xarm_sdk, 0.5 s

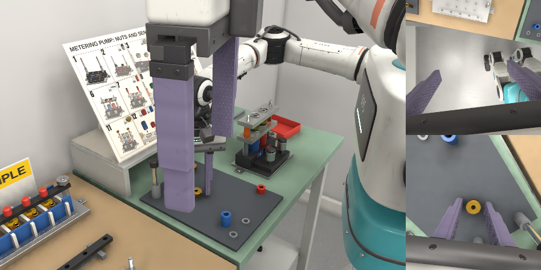R 467 -51 27, 0 0 -100, 90 44 0, 42. L 330 320 366, 0 0 -100, 0 -100 0, 128. Base. Camera 240 609 549, 27 -84 -47, -95 -31 0
right.set_servo_cartesian([466.5, -51.1, 27.3, 179.9, 0.0, 116.1])
right.set_gripper_position(282)
left.set_servo_cartesian([329.8, 319.6, 365.8, 179.9, 0.0, -0.1])
left.set_gripper_position(850)
base.move(0.0, 0.0, 0.0)

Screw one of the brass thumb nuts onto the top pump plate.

right.set_servo_cartesian([466.6, -52.1, 35.2, 179.9, -0.1, 116.3])
right.set_gripper_position(1)
base.move(0.0, 0.1, 0.0)
